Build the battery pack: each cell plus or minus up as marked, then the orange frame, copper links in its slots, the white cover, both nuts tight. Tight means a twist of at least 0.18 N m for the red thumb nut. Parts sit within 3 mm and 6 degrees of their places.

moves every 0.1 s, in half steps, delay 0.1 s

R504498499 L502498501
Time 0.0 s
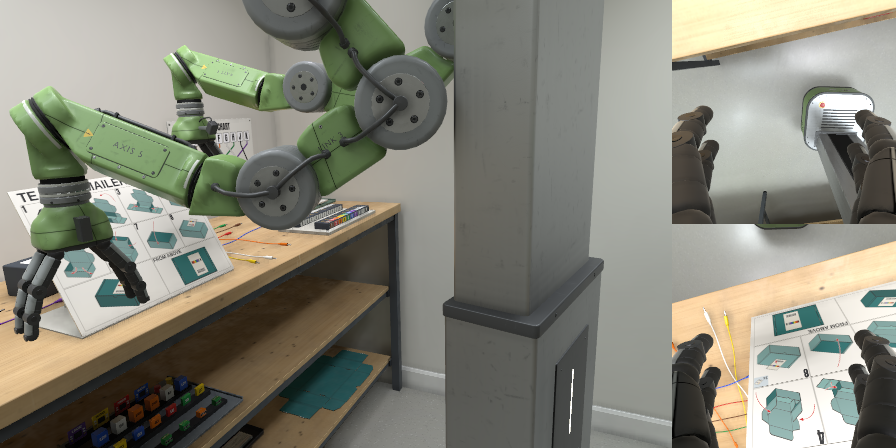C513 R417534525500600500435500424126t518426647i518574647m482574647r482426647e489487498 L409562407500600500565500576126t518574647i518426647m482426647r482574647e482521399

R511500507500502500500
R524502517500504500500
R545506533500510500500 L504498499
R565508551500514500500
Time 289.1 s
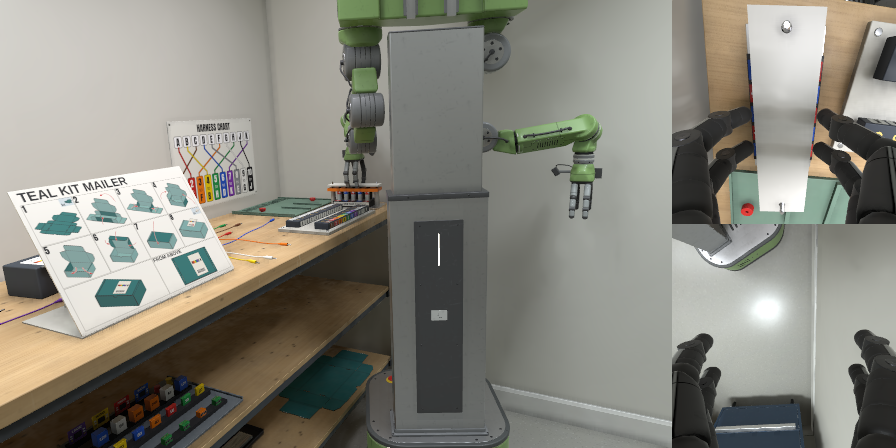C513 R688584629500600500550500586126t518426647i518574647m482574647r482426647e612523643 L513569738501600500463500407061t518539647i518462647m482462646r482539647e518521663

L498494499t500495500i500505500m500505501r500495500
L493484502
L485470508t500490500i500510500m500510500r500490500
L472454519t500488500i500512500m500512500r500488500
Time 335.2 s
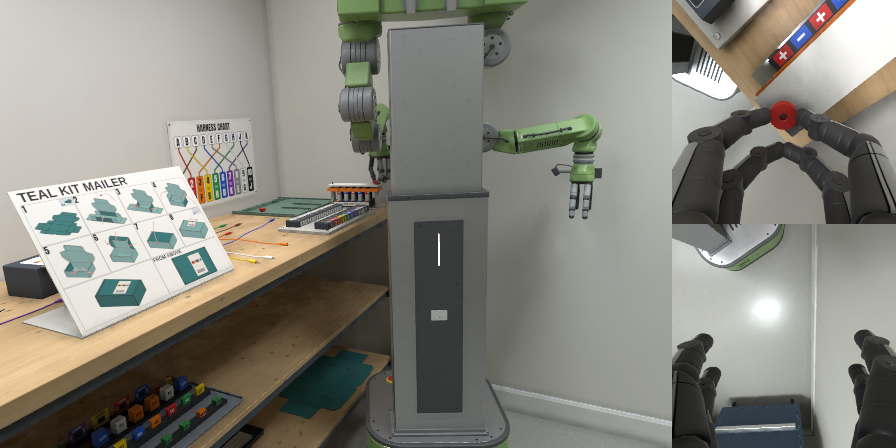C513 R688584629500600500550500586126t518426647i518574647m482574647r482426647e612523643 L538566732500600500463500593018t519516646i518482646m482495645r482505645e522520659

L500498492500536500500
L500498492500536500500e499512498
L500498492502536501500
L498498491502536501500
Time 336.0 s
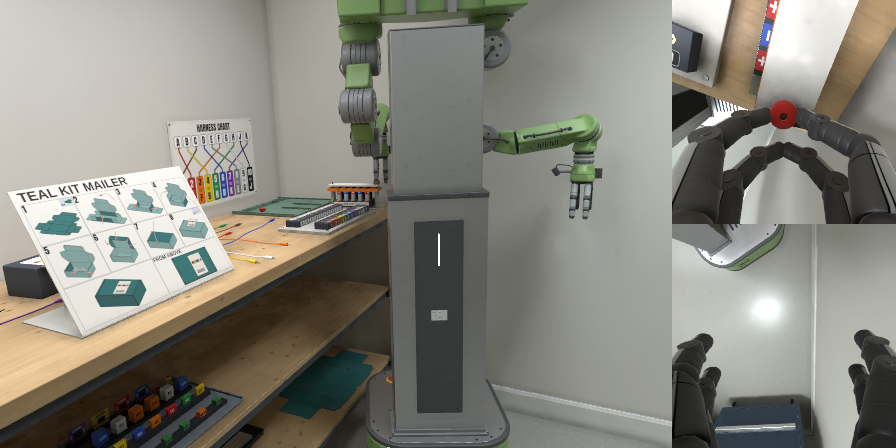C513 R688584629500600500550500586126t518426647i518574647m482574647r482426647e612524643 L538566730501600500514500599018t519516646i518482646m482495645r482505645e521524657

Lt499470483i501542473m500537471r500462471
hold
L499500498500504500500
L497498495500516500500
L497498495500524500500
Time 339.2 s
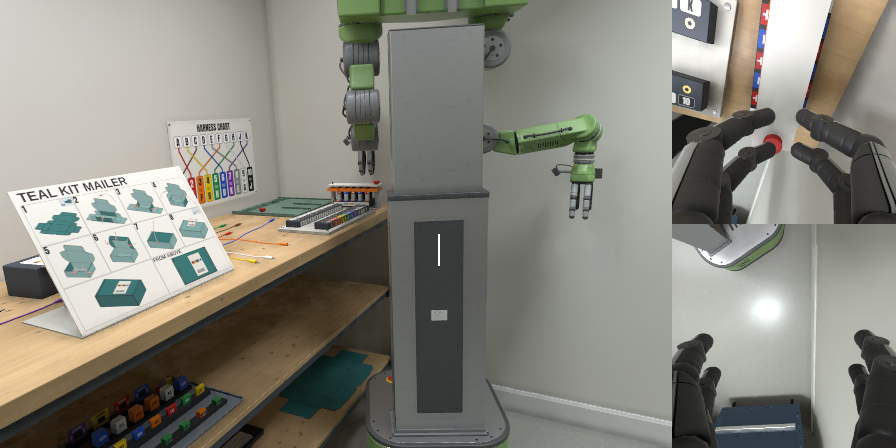C513 R688584629500600500550500586126t518426647i518574647m482574647r482426647e612524643 L519557739501600500512500599019t518519645i518483645m482484645r482516645e518518667

L376498551499446502500t500492498i500512496m500512496r500489496
L375502547502444501500t500505503i500490504m500490504r500511504
L373506540501442502500
L373510532501440502500
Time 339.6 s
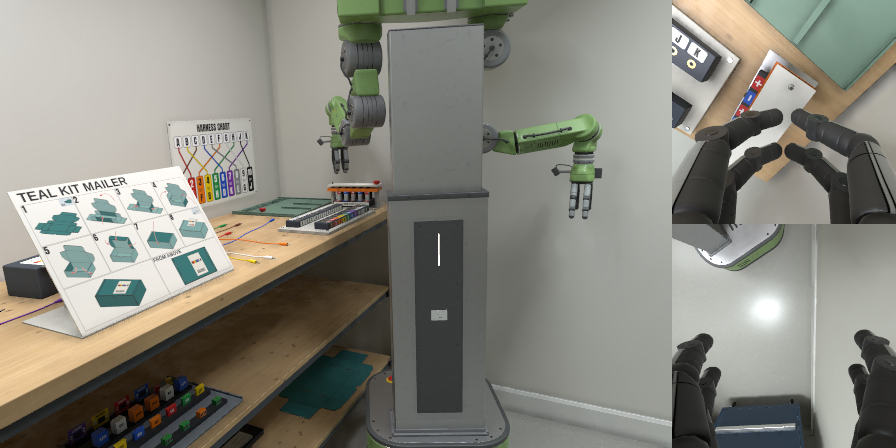C513 R688584629500600500550500586126t518426647i518574647m482574647r482426647e612524643 L492557750501600500472501596010t518515645i518489644m482489644r482511644e509515680

L373512524501438502500
L375514516501436502500
L380514507501436502500
L385516496501436502500
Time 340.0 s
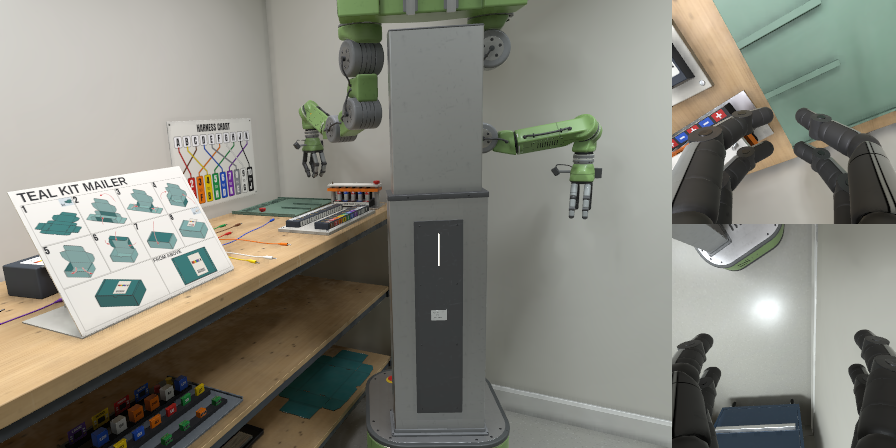C513 R687584629500600500550500586126t518426647i518574647m482574647r482426647e612524643 L468560755502600499436502577020t518518647i518482647m482482646r482518647e500512687

Re500502500 L390518485501434502500e450470509
L395518476501434502500
L402522465501436502500
L406528456501436502500
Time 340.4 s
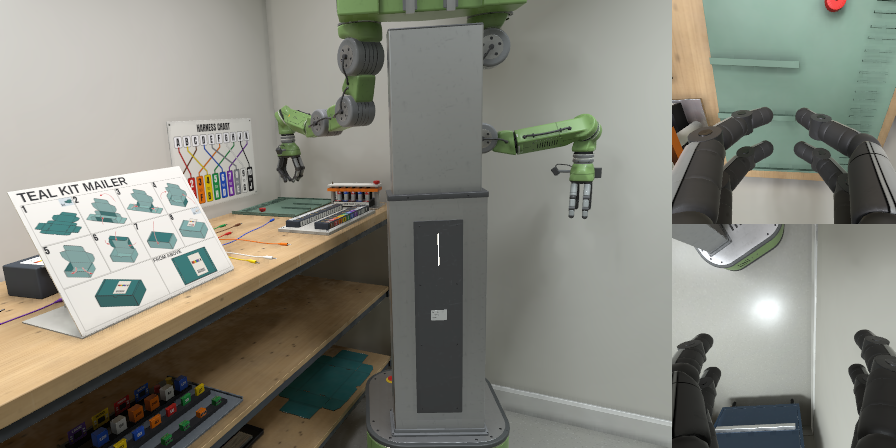C513 R687584629500600500550500586126t518426647i518574647m482574647r482426647e612524643 L441564751502600500405502532020t518518647i518482647m482482646r482518647e485506690

L413534447501436504500
L421540441499440502500
L435540443499448502500
L451536450499458502500
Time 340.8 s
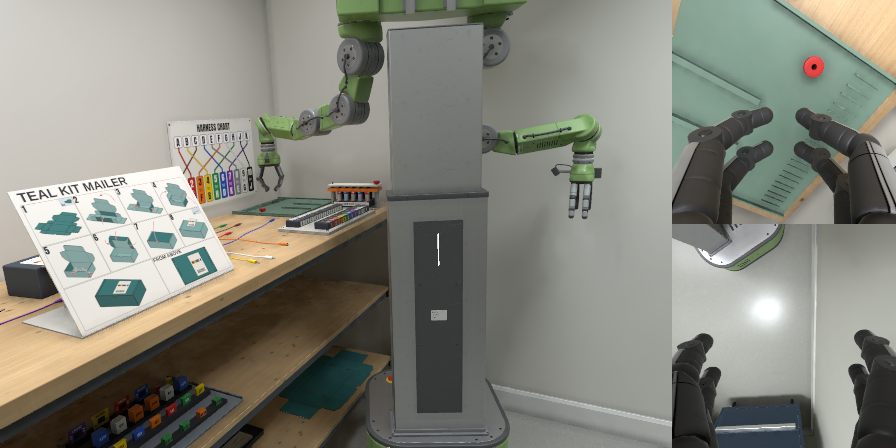C513 R687584629500600500550500586126t518426647i518574647m482574647r482426647e612524643 L424571741501600500400501492020t518518647i518482647m482482646r482518647e478506687

L469526463499472502500
L482514476501482502500
L493506488
hold
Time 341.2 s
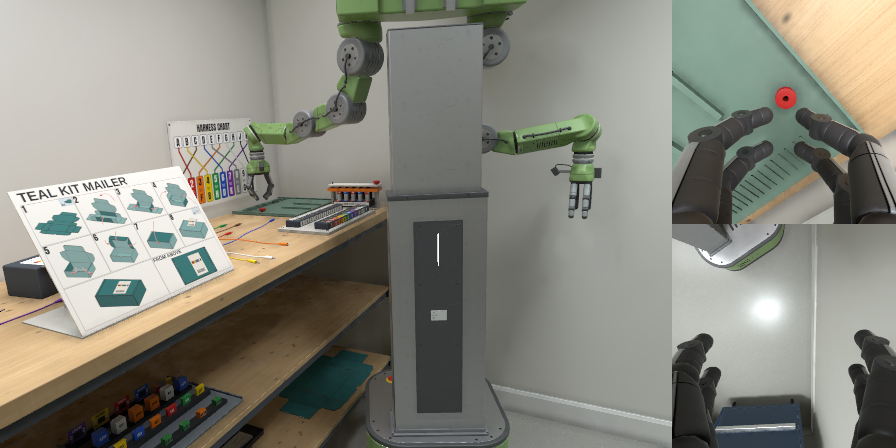C513 R687584629500600500550500586126t518426647i518574647m482574647r482426647e612524643 L416577733501600500405501468020t518518647i518482647m482482646r482518647e474507684

L502498499
L502498499500500500500
hold
L503500497500494500500
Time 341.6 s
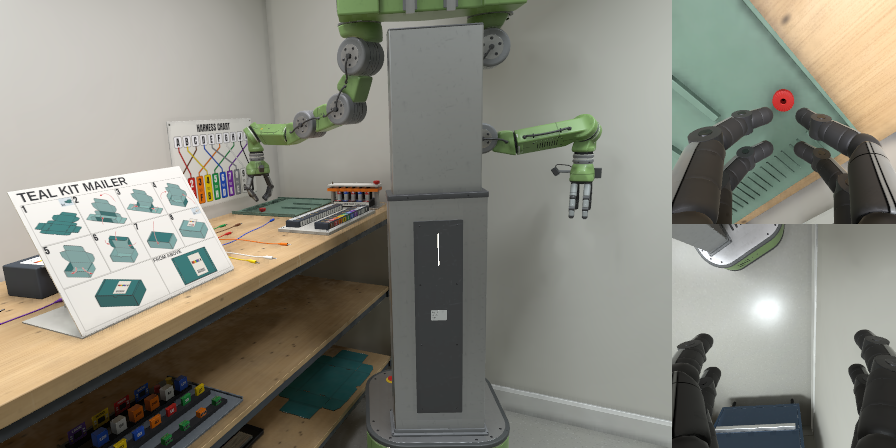C513 R687584629500600500550500586126t518426647i518574647m482574647r482426647e612524643 L416578733500600500405500467020t518518647i518482647m482482646r482518647e474507683

L504504493500488500500
L506508487500478500500
L509510484500470500500
L509514482500468500500
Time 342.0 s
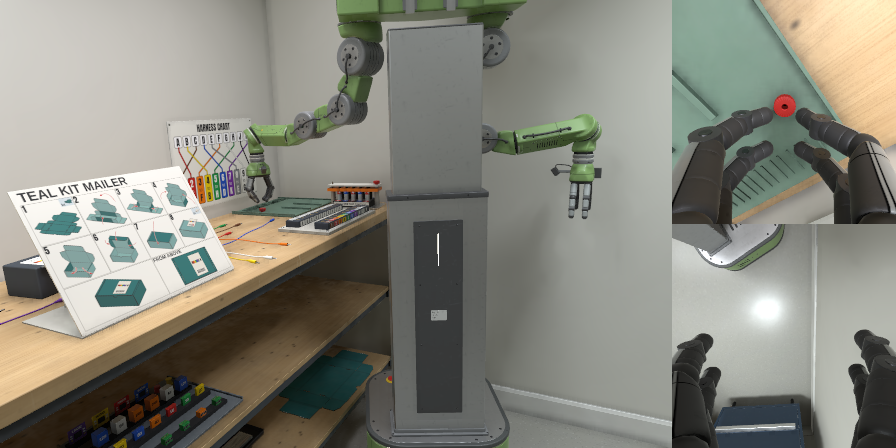C513 R687584629500600500550500586126t518426647i518574647m482574647r482426647e612524643 L417580731500600500412500453020t518518647i518482647m482482646r482518647e476508682

L509516484500468500500
L506516487499476502500
L505518491498486501500
L503520495498492499500
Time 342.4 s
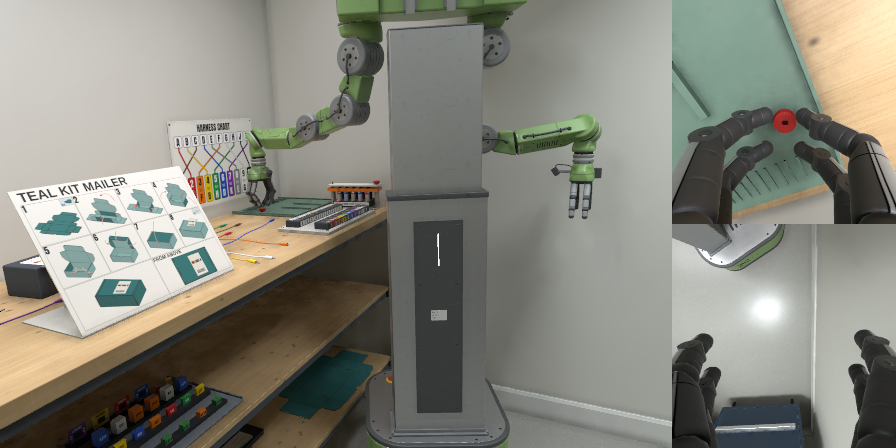C513 R687584629500600500550500586126t518426647i518574647m482574647r482426647e612524643 L418584728500600499421499438020t518518647i518482647m482482646r482518647e477510681

L501520498
L501514498
L501508498
hold
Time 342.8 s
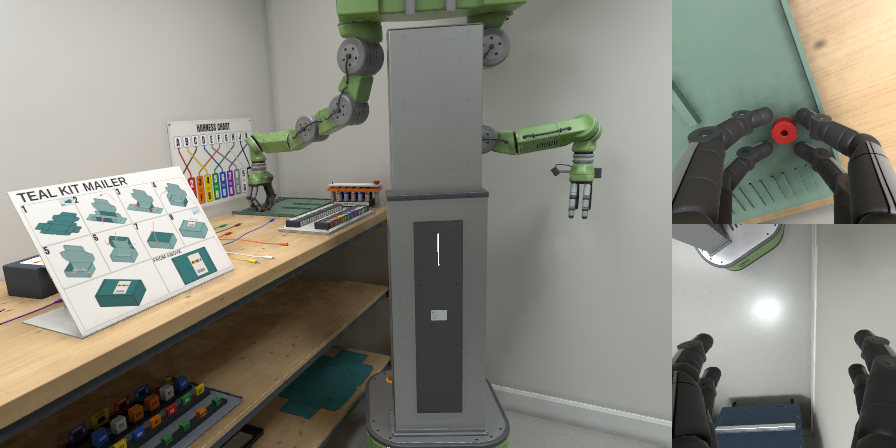C513 R687584629500600500550500586126t518426647i518574647m482574647r482426647e612524643 L418587728500600499422500437020t518518647i518482647m482482646r482518647e476511681

hold
L502498499t500497500i500503500m500502500r500497500
Lt500495500i500505500m500505500r500495500
Lt500495500i500505500r500495500
Lt500495500i500505500m500505500r500495500
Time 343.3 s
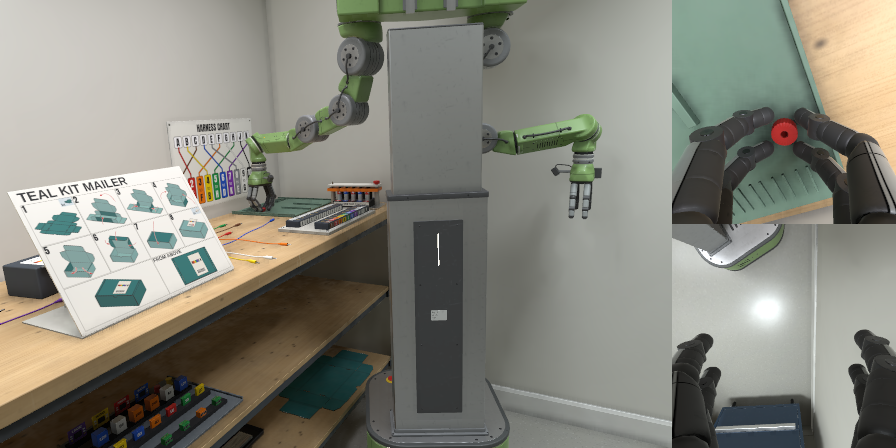C513 R687584629500600500550500586126t518426647i518574647m482574647r482426647e612524643 L418587728500600499422500437014t518514647i518485647m482484646r482515647e476511681

Lt500495500i500505500m500505500r500495500
Lt500495500i500505500m500505500r500495500
Lt500495500i500505500m500505500r500495500
Lt500495500i500505500m500505500r500495500
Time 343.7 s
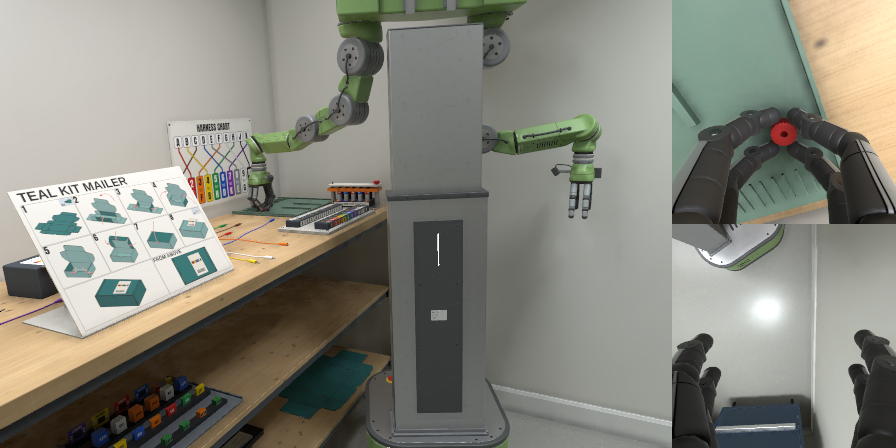C513 R687584629500600500550500586126t518426647i518574647m482574647r482426647e612524643 L418587728500600499422500437004t518509647i518490647m482489647r482511647e476511681

Li500505500m500505500r500495500
Lt500497498i500505498m500504498r500495498
Lt500493497i500511496m500510496r500490496
Lt500491496i500513494m500512495r500488494
